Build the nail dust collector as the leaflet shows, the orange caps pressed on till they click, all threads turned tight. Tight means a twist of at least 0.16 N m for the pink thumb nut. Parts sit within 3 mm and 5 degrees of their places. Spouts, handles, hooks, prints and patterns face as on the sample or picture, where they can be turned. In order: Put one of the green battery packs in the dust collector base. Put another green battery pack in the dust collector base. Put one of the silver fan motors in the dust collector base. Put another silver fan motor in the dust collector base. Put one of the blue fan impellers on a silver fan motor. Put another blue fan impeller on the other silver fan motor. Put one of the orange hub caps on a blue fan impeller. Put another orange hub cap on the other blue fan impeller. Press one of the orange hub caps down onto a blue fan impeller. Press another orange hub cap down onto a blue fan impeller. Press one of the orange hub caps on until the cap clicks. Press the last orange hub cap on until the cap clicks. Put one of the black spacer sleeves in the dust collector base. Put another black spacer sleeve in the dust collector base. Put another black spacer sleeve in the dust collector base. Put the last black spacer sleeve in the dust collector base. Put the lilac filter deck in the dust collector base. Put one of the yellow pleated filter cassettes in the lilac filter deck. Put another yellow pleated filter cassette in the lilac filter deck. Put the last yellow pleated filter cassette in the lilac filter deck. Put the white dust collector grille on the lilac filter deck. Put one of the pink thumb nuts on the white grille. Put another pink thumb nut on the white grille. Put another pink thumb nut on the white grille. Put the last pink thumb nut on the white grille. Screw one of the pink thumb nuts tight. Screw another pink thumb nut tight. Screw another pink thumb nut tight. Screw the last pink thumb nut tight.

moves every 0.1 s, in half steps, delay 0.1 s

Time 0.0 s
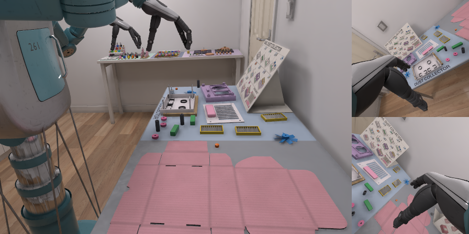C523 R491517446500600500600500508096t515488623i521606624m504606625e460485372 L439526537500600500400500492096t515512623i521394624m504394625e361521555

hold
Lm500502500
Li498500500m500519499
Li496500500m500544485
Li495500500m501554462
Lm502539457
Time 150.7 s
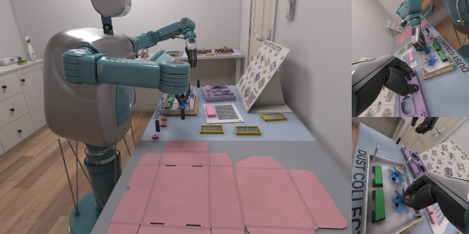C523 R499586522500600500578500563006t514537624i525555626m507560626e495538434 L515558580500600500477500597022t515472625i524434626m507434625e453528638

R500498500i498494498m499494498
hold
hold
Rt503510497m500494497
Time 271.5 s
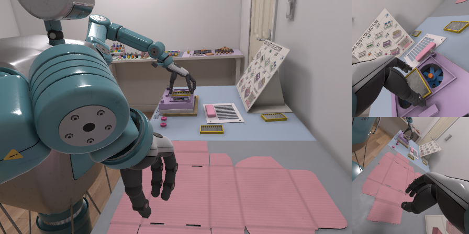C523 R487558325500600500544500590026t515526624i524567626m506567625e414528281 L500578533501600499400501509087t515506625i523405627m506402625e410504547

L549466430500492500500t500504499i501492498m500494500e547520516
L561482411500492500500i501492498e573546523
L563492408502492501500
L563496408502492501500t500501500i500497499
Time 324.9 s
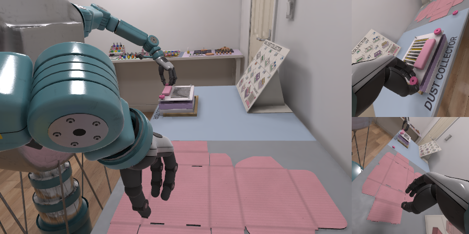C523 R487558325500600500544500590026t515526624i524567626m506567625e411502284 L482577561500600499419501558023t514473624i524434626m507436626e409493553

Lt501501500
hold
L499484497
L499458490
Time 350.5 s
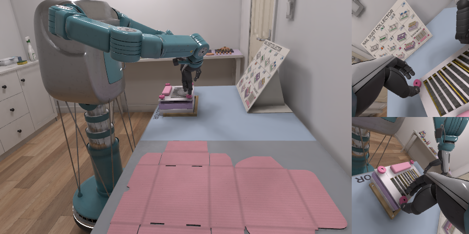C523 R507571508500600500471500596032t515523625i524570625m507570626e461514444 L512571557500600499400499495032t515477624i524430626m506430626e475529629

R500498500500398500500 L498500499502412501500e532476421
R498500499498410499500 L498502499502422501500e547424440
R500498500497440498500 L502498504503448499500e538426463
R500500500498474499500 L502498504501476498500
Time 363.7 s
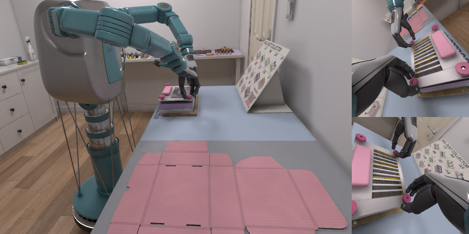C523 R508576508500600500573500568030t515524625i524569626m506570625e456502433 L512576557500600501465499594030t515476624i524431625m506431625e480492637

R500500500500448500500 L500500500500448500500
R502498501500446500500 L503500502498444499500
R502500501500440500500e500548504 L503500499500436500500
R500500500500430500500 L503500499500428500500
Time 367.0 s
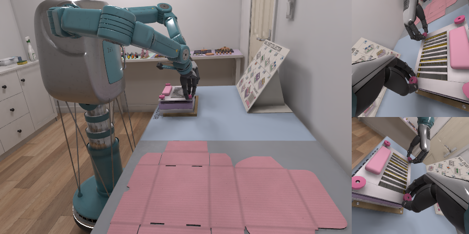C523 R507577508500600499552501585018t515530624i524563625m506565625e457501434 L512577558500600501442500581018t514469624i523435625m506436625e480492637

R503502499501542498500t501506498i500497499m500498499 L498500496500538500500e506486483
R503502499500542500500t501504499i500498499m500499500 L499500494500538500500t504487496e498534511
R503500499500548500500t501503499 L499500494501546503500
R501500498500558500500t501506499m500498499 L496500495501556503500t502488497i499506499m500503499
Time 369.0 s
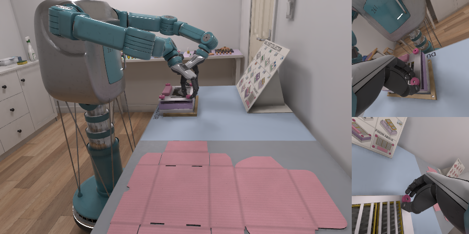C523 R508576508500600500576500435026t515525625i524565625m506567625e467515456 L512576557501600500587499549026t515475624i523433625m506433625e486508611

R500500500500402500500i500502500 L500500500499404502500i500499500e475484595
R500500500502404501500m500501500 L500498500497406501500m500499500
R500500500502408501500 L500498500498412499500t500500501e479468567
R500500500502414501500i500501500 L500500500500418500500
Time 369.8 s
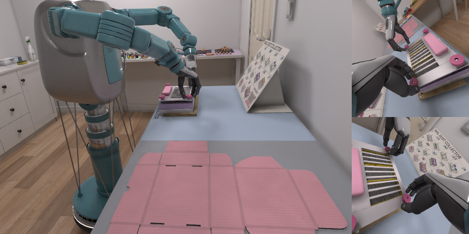C523 R507577508499600499584501555030t515524625i524569625m506569625e456503434 L512577557500600501481499598029t515475625i523431625m506431625e480494636

R501502498500460500500 L496500500498460503500e499488502
R502500501500458500500 L498500499499458502500
R502498501500454500500 L502500501500452500500
R502500501500448500500e501520503 L504500500501446498500
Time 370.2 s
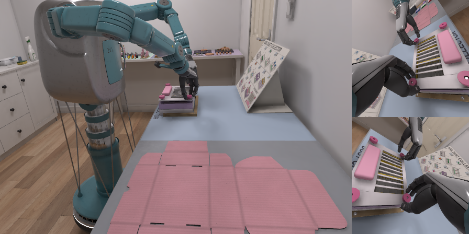C523 R508577508500600500562500579030t515525625i524569625m506569625e457497434 L511577557499600500452500588029t515475625i523431625m506431625e480489635

R500500500500438500500 L503500499500436500500
R498502499499430502500 L503498499500428500500
R499500502500422500500 L503500499500420500500
R499500502502416501500 L501500498500414500500e518532457
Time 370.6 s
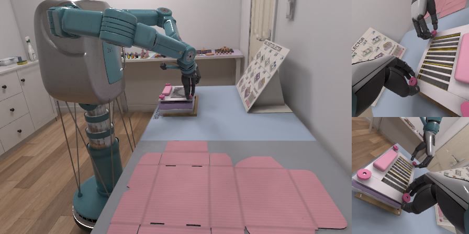C523 R508576507500600499524501597030t515525625i524569625m506569625e458503436 L512576557499600500418499558029t515475625i523431625m506431625e479500638

R500500500500412500500 L500500500501408498500
R500500500501406498500 L500500500501404498500e523528427
R499500502500402500500 L500502500500402500500e521524419
R499500502500400500500 L500502500502400501500e519518415
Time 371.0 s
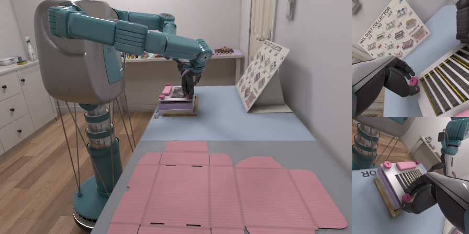C523 R508576508500600500461500592030t515525625i524569625m506569625e465510448 L512576557500600500400500495029t515475625i523431625m506431625e483507626

R500500500498406499500 L500502500502404501500
R501500498498418499500t500504500i500498500m500497500 L500502500502418501500t500496500i500503500m500502501
R501504498498448499500t500506500i500496500m500495500 L499504502502450501500t500494500i500505500m500504501
R501508498i500496500m500495500 L497506501t500495500i500505500m500505500
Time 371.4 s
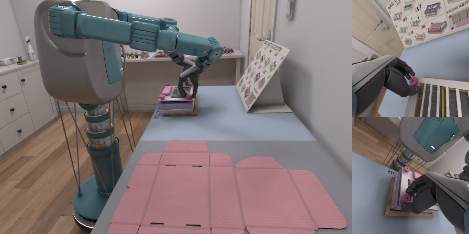C523 R508576508499600501412499548028t515525625i524569625m506569625e472511468 L512576557500600499425499434028t515474625i523432625m506432625e486512611

Rt500502499i499500500m500499500 L498506499t500496499i500502499m500502499
Rt501507498i499498500m500498499 L498504499500500500500t501490497i499505499m500504498
R500502500498500499500t501512497i499496499m500496498 Lt501484495i499508498m500507497
Rt501510497m500497498 Lt502480493i499511497m500510496
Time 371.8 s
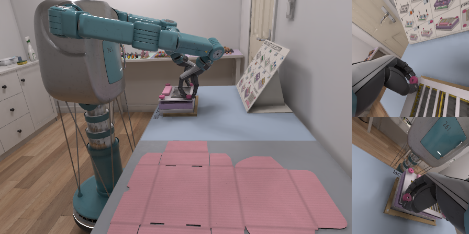C523 R508577508500600501408499540020t515530624i523566625m506565625e472511471 L512577557500600500431500428019t516469624i524435625m506435625e485513609

Rt501511497m500496499
R498500499500520500500t502513496i500495498m500495498 L500502500500520500500t501485495i498509497m500508497e501486513
R498500499500554500500t502516495i499493498m500494498e488496440 L500500500500554500500t500490497i498506498m500505498
R498500499500584500500t502517494i499493498m500493497 L500500500500584500500t500488496m500506498
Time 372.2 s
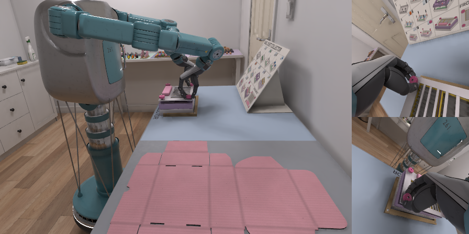C523 R508577508500600500411500545018t515531624i523565625m506564625e472511470 L512577557500600500427500431017t516467624i524436625m506435625e486512610

R498500499500600500500t503520493i499492498m499492497 L500502500500602500500t500490497m500505498e490466579
R500500500502604501500t504521492i499491497m499491496 L500500500500606500500t501487496i499507498m500506498
R500500500502602501500t504521492i499490497e455486407 L498500499500602500500t502484495i499508498m500508497e480466580
R499500502502594501500t504522492i499489497m500490497 L499500497497596501500t502481493i499510497m499509496
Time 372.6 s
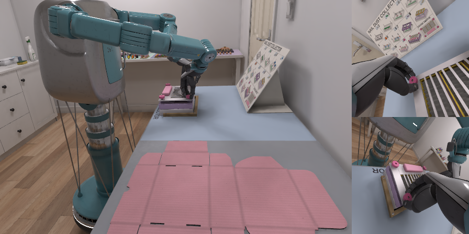C523 R508578508500600499457501590017t514532624i524565625m506563624e465511450 L512577557500600501400500492018t515468624i523436625m506435625e484505625

R499498502501586498500t503523492i498489497 L499500497497592501500
R499498502501580498500t503522492m500491497 L499500497497584501500t502480493i499510497m500510496e484464540
R500500500500574500500t503520493i498491497m500493497 L498500496500576500500
R502500501502566501500t503516495i499493498m500495498e496450488 L498500496500568500500
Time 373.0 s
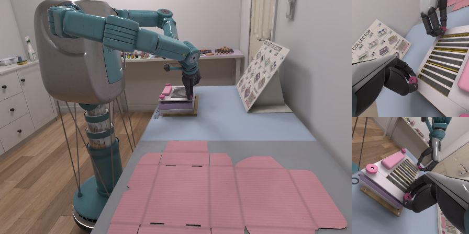C523 R508577508500600499520501598016t515532624i523564625m506563625e458505436 L512577558500600500417500556017t515468624i524436625m505435624e480499637

R500500500502560501500t502513496i499495498m500496498e497466493 L498500496499564502500e506454487
R500500500502554501500t502511497i499496499m500497499e492496490 L496500495499556502500t503482494i499508498m500509497e509454475
R502500501503548499500t502510497m500497499 L498500496499546502500t503483494e509464475
R502500501501542498500t502513497i500495499m500496499 L499500494500538500500t503484495i499507498e506488483
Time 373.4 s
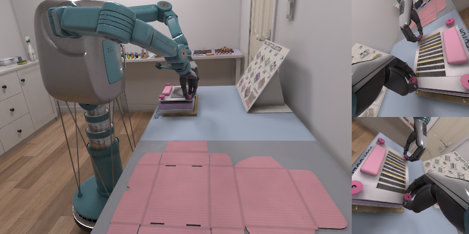C523 R508577508499600500560501580017t515531624i523565625m506563625e457499434 L512577558500600501451500587017t514468624i524437625m506435625e480489635

R502500501500542500500t502514496i500494499 L499500494500538500500t503486495i499506498m500508497e498534511
R502500501499550502500m500495498 L499500494500548500500t502486496i499505499m500506498
R502500501500560500500t503512496i499495498m500496498 L498500496499558502500t502486496i499504499m500505499
R503500499500570500500t503510497i499496499m500497499 L498500496499566502500
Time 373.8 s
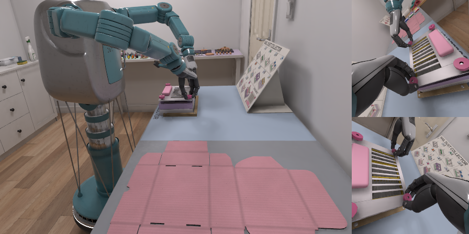C523 R507577508499600500582500557017t514531624i524564625m506563625e455504433 L513577558501600501479499598017t516469624i524438625m506436624e480494636

R503500499500578500500t503509498i499498499m500498499 L496500495501574503500t501487496
R504500500498588499500t503511497i499496499m500497499e529532547 L496500495501584503500t500488497i499504499m500504499e519538448
R503500499498596499500t503513496i499495498m500496498 L496500495501592503500t500489497i499503499m500503499
R503500499498602499500t503514496e542528576 L496500495499600502500t500490497
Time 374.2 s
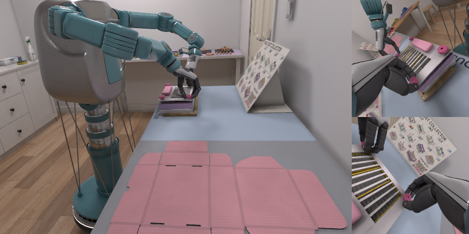C523 R507577508500600501600500506018t514531624i524564625m507564625e458512439 L513577558501600501531499595018t516469624i524437625m506436625e482505631

R504500498499606502500t503515496i499495499m499495499e541524585 L495502497501604503500i500502499m500502499
R504500498497602501500t504517494i499494498m499495498 L495500497501600503500t499491498
R504500498497592501500t503514496i499495499e527518577 L495500497502588501500t500493498
R502500497497560501500t501505499i500499500m501499500e518500550 L495500497502556501500t500498500i500501500m500501500
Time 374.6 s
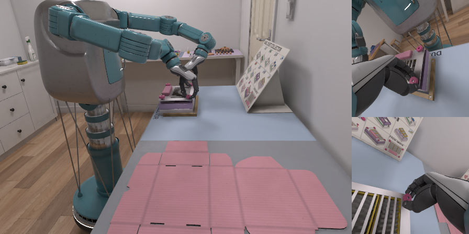C523 R507578508500600501578501438017t514531624i523564625m506563624e466518454 L513577558501600499586499551018t516470624i524437625m506436625e486509612

R502498497497526501500t500499500i500501500m501501500 L495500497503526502500t500501500i500499500m500499500
R502496497i500502500m501502500e507484507 L495496497i499498500
R501494498499498502500t501499500i500503500m500503500e506478499 L497494498501496503500t500501499i499498500m500498500
R501494498499468502500t501499500i500503500m500503500e499476476 L498496499499466502500t499501499i500497500m500497500
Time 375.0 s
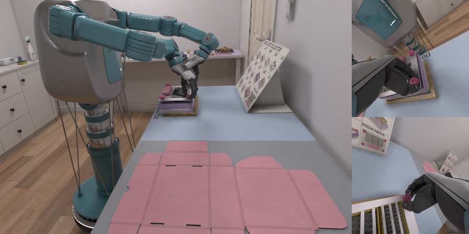C523 R508577508501600500559500419021t514528624i523565625m507564624e468517461 L512577557501600500596499527022t517473625i524436625m506436625e487509604

R501498498500436500500t501499500m500503500 L498498499500436500500t499502499i500497500m500496500e495492571
R498500499500412500500i500499500 L497500501500414500500
R498500499500402500500t500500499i500499500 L500498500500404500500t500501500e482488600
R498500499500402500500 L500498500499402502500m500499500
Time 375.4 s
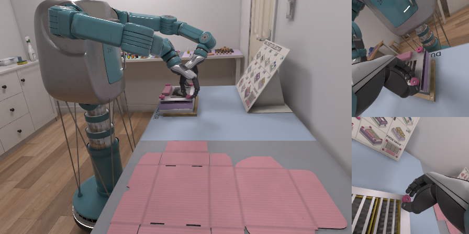C523 R508577508500600500586500449026t515526625i523567625m507567624e466511452 L512577557501600500578499563028t516475624i523432625m507432625e486508616

R498500499499404502500 L500498500499406502500e476478582
R501500498501408503500 L500500500499412502500i501499500
R501500498502414501500t500498500i500501500 L500500500498418499500t499500500
R501500498502422501500i500502501m500501501 L500500500498424499500e489446529
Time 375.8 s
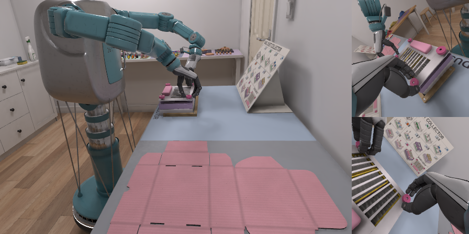C523 R508577508500600499599500516026t515526624i523566625m507568624e459506438 L512577557500600501521499598029t516475624i523432625m507431625e481503633

R498500499502430501500 L498498499497432501500e502420497
R501500498503442499500 L500498500499442502500e508416477
R503500499501454498500t500500501i500501500m500501500 L500500500499454502500e506444480
R502498501500460500500 L498500499499460502500e499490502
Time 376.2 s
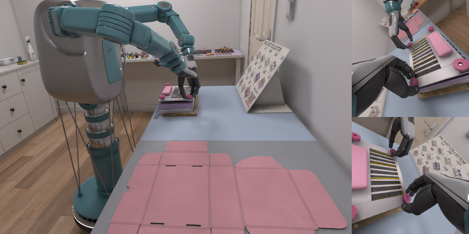C523 R507577508500600500578500563029t515524624i523568626m507569625e456499434 L512577557500600501472499596029t515476624i524431625m507431625e481489634

R499500502499460502500 L497502501499460502500
R502500501500456500500 L500500500500454500500
R502500501500454500500e500518500 L503500499500452500500
R501500498500446500500 L504498500501444498500
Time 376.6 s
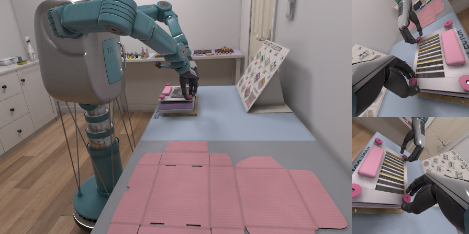C523 R508577508500600500556500583030t515525625i523569626m507569625e459493437 L511577557499600500445499583029t515476624i524431625m507431625e480492637

R498502499500434500500 L503500499500432500500
R499500502500424500500 L503500499500422500500e508538479
R499500502500418500500 L501500498500416500500
R500500500502414501500 L500500500501410498500
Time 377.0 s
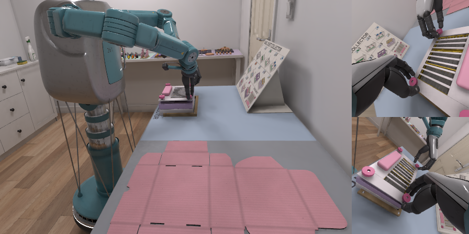C523 R508577508500600499514501599030t515525625i523569626m507569625e459504438 L512577557499600500413499549029t515476624i524431625m507431625e480501637

R500500500502408501500 L500502500500406500500e522530431
R499500502500402500500 L500500500500402500500
R500500500499400497500 L500500500502400501500e520518413
R500500500498404499500 L499502502502402501500
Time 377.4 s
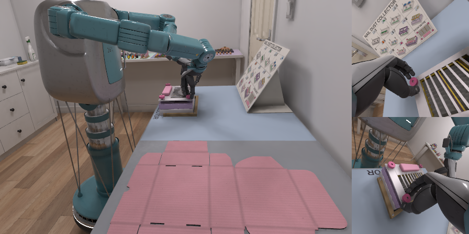C523 R508576508499600501450499586030t515525625i523569626m507569625e467510452 L512576557500600499401500483029t515476624i524431625m507431625e484508624

R499500497498410499500t501502500i500498500m500499500 L500502500503410499500m500501500e507522426
R498504499498438499500t501506500i500494500m500495500 L497504501502440501500t500496500i500503500m500505500
R501506498 L500506500500474500500
R501506498497494498500t500502500i500499500m500499500 L500506500i500503500m500504500
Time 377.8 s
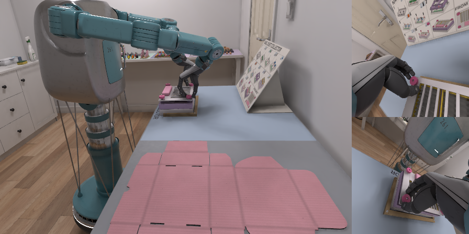C523 R508577508500600501410499543025t515527625i523567626m507568625e472510470 L512577557500600500429500430027t515475624i524432625m507432625e486512609

Rt500508498i500498499m499498499 Lt500497500i500504500m500499500
R500502500t501511496i500496498m499496498 Lt500499500i499500500m500501500
Rt500507498i500498499m500498499 Lt501491498i499504499m500505498
Rt500507498i499497499m500497499 Lt502482494i499508497m499510496
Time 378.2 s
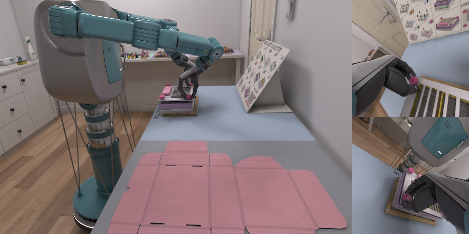C523 R508577508500600500408500540018t516531624i524564625m506565625e472511471 L512577557500600500431500428021t515471624i524434625m507435625e486513609

R500500500499510502500t501513496i499494498m500495498 L498500499500510500500t502479492i499511497m499512495
R500500500500544500500t501517494i499493498m500493497e493496455 L500500500500544500500
R500500500500576500500t502518494i499492498 L500500500500576500500t502480493i498512497m500512496
R500500500500596500500t502518494m499492497 L501500498500596500500e494464572
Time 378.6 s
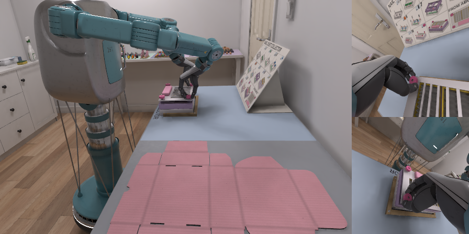C523 R508578508500600499419501558017t515532624i524563625m507565624e472510467 L512577557500600500417500444016t516468623i524435625m506437624e486512612

R500500500502602501500 L499500497500604500500m500511496
R500500500503602499500t501519493i499491497m499491497e455486403 L499500497500604500500t502481493i499510497m500510496e482464581
R502500501501596498500t501520493i499490497m500491497 L499500497499600502500t502483494i499509497m500509496
R502500501501590498500t502522493m500490497 L498500496499594502500t502485495i499508497m500508496
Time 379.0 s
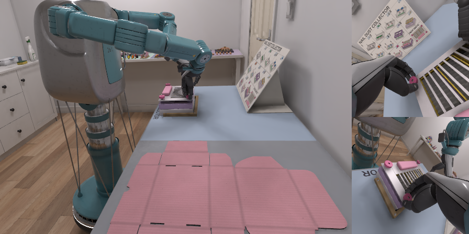C523 R508578508500600499478501597017t516532623i524563625m506564624e464509446 L512577558500600501401500514017t515468623i524436625m506437625e483504628

R502500501503582499500t502522492i498490497m500490496 L498500496497586501500t502486496i499507498m500508497e483466546
R503500499502574501500t502521493e485454471 L498500496497578501500
R503500499500568500500t501518494i498492498m500492497 L496500495499570502500t502484495i498508498
R503500499500560500500t501515495i498494498m500494497e501454498 L496500495499562502500t503484495
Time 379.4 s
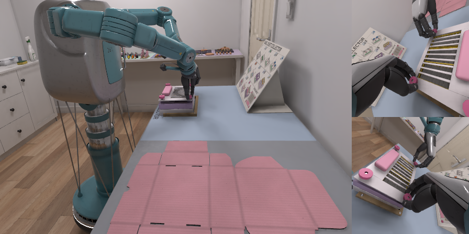C523 R507578508499600500535501594017t516532624i524563625m506564624e458502436 L512577558501600501427500568017t515469623i524436625m507437625e480497637

R503500499500554500500t500513496m500495498 L496500495499556502500e507458481
R503500499500548500500t500512497i499495499 L496500495499546502500e509462475
R503500499501542498500t500512496 L498500496499540502500t504485495i500507498e509474475
R503500499501540498500t501514496 L499500494500536500500e502508497
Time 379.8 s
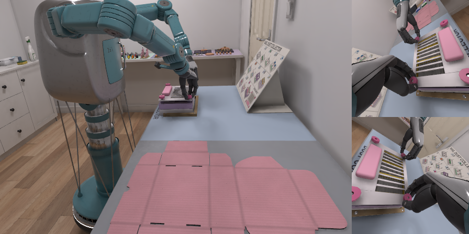C523 R507577508499600500566500575018t515531624i524563625m507564624e458495435 L513577558501600500458500591017t514469624i523436625m507437625e481489635

R503500499500546500500t501513496 L499500494502542501500
R503500499498554499500t501512496 L498500496501550503500t502486496i499505499m499506498
R504500498498564499500t501511497m499496499 L495500497499562502500t502487496
R504500498500574500500i499496499 L495500497499570502500m500505498
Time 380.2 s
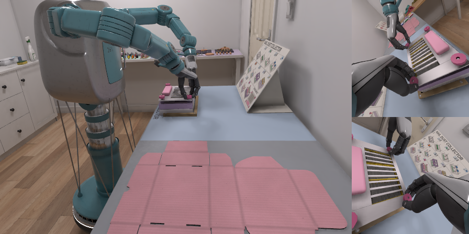C523 R507577508500600500588500547018t515531624i524563625m507564624e456502434 L513577558501600501490499599017t516470624i524436625m506438625e480495636

R504500498500582500500t501512497 L495500497501580503500t501488497i499505499m500504498
R504500498498590499500e532532551 L496500495501588503500t501489497i499504499
R502502497498598499500 L495500497501594503500t501490497e529524417
R502500497498604499500t501511497 L495500497501600503500m500503498
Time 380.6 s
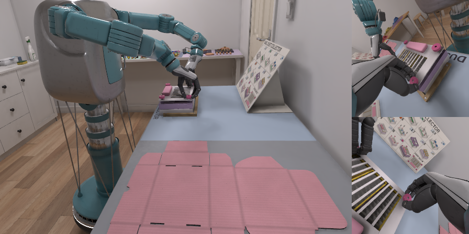C523 R508577508500600501599500488018t515530624i523562625m506564625e460510441 L513578558502600500547499588018t516470624i523436625m506438625e482506630

R502500497498604499500t501510497i500497499m500497499e533532582 L495500497501602503500t501489497
R502500497497598501500t501509497i500498499m500498499 L495500497502598504500t501487496i500505498m500504498
R499500497499574502500t500505499i500499500m500499500e521508561 L495500497503574502500t500493498i500502499m500502499
R499500497499540502500t500501500i500501500m500501500 L495500497502538501500t499500500i500500501m500500501
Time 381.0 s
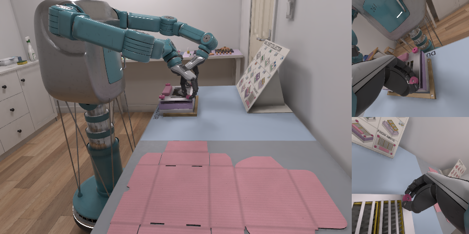C523 R508577508500600501567500426018t515529624i524562625m506564625e467517457 L513578557501600499593499537018t516470624i523436625m506438624e486509609

Rt500499500i500501500e510484514 L494496498502514501500t500501500i500499500m500499500
R500496500499504502500i500502500m500502500 L496494500t500501500i500498500m500498500
R501494498500482500500t501499500i500503500m500503500e503476488 L498494499501482503500t500501500i500497500m500497500
R500496500500450500500t501498500i500503500m500503500 L498496499499448502500t500501499i500496500m500496500e500492552
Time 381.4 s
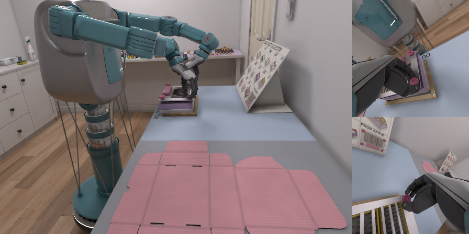C523 R508577508500600500559500420022t515527625i524564625m506565625e469515461 L512577557501600500596499528023t516473624i523434625m506437625e487509604

R498500499500422500500t500497500i500503500 L497498501500422500500t500501499i500498500
R498500499500406500500 L499498502500408500500t500501500
R498500499500400500500 L500498500499402502500e478490598
R500500500500402500500i500502500m500501500 L500498500499404502500m500498500
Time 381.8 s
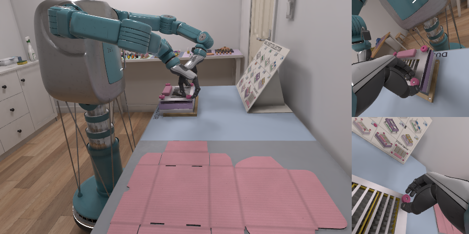C523 R508577508500600500594500465028t515524625i524567625m506568625e466510450 L512577557501600501566499575027t516475624i523432625m506433625e485508619

R499500502502406501500 L500498500499408502500i500499500
R500500500502412501500 L500500500497414501500t499500500e481466559
R500500500502418501500 L500500500497420501500
R500500500502424501500e488462481 L500500500500428500500m501499500
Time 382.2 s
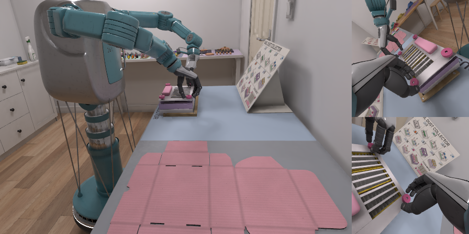C523 R508577508500600500595500531030t515524625i524569625m506569625e459504437 L512577557500600501506499600029t516475624i523431625m506432625e481502634

R500500500500436500500 L499500497500438500500e505418484
R501500498500450500500 L498500499499450502500e507424474
R500500500502458501500m500501501 L497498501499458502500e502458485
R502500501502460501500 L497500501499462502500
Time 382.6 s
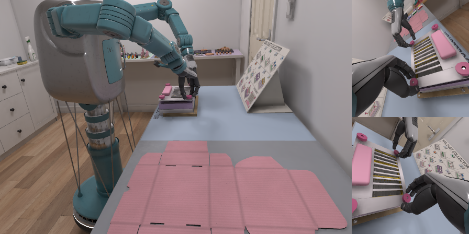C523 R507577508500600500573500568030t515524625i524569625m506569625e457496435 L512577557500600501465499594029t515475624i523431625m507431625e481488634

R502498501500460500500e513470517 L500500500499460502500
R503498499498460499500e504502505 L503500499500456500500
R500500500498458499500e493540489 L503500499500454500500
R498502499500448500500e490572486 L501498498498446499500
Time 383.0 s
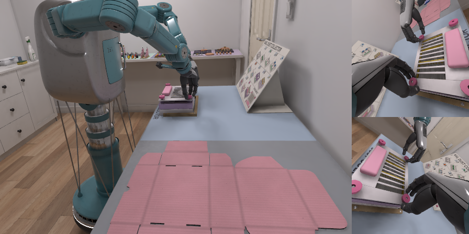C523 R508576508500600499551500586030t515524625i524569625m506570626e459491438 L512577557499600501439499579029t515475624i523431625m507431625e480492637

R498502499500434500500 L500500500500434500500
R500500500502424501500 L503500499501422498500
R499500502502418501500 L503500499501416498500
R499500502500412500500 L500500500500410500500e520530446
